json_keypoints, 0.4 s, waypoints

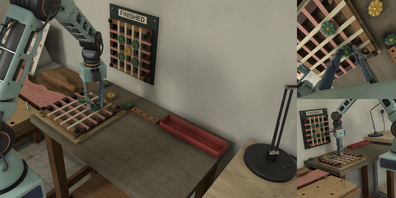R 492 119 59, 0 -1 -100, 92 -39 0, 38. Base. Camera -151 -636 725, 67 50 -55, 62 -78 5
{"arm": {"points": [491.8, 119.7, 178.7, 465.4, 130.3, 58.7, 518.3, 107.7, 58.8]}, "base": [0.0, 0.0, 0.000]}

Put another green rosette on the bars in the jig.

{"arm": {"points": [492.0, 119.7, 171.8, 469.3, 128.8, 51.7, 515.0, 109.3, 51.9]}, "base": [0.2, 0.2, 0.000]}
